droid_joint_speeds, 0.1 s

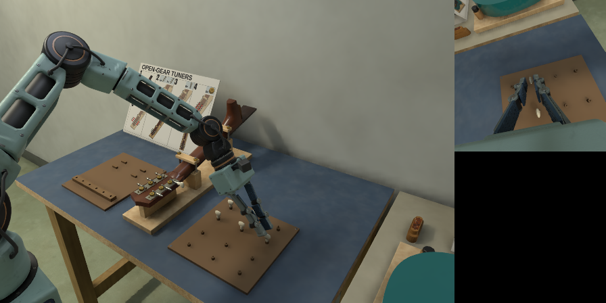R joints -34 62 -52 97 12 32 78, 567 -188 52, 7 -61 -79, -99 -10 -1, 18. Torso joints 405. Base. Camera -5 -602 672, 64 59 -50, 67 -74 -2

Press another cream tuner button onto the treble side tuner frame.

[0.07, 0.05, 0.03, -0.03, 0.02, -0.04, -0.02, 0.86, -0.001, 0.000, 0.000, 0.00]
